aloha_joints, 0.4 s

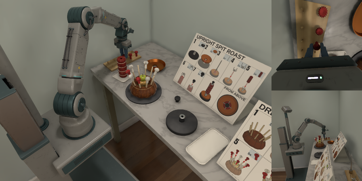R joints -32 38 -12 85 9 57 11, 586 238 60, 0 0 -100, 12 -99 0, 24. Torso joints 454. Base. Camera -141 -687 786, 49 56 -67, 71 -70 -7
[-0.565, 0.665, -0.210, 1.489, 0.149, 1.003, 0.196, 0.21, 0.454, 0.000, 0.000, 0.000]

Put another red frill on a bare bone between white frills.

[-0.560, 0.545, -0.245, 1.481, 0.079, 1.180, 0.191, 0.18, 0.454, 0.000, 0.000, 0.001]
